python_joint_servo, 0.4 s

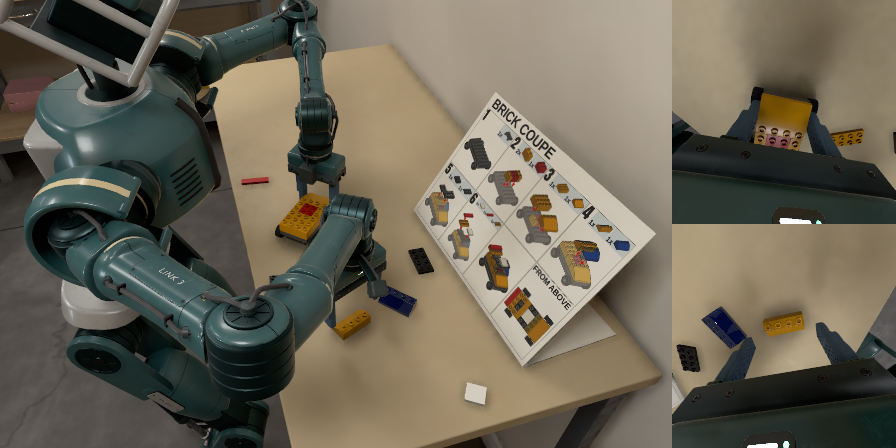R joints 102 43 -110 117 -88 76 124, 393 -154 919, 1 0 -100, -78 -63 -1, 86. L joints 95 45 -104 130 85 -79 148, 326 140 904, 1 -1 -100, 89 -46 1, 63. Torso joints 378. Base. Camera 376 -737 1661, -1 73 -69, 100 1 -1
right.servo_j([1.788, 0.745, -1.917, 2.048, -1.530, 1.323, 2.159])
right.gripper.move(0.086)
left.servo_j([1.651, 0.790, -1.817, 2.276, 1.488, -1.378, 2.580])
left.gripper.move(0.063)
torso.move(0.378)
base.move(0.000, 0.000, 0.000)

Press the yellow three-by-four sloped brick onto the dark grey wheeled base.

right.servo_j([1.793, 0.747, -1.914, 2.051, -1.526, 1.326, 2.159])
left.servo_j([1.655, 0.801, -1.808, 2.286, 1.494, -1.379, 2.579])
left.gripper.move(0.078)
torso.move(0.377)
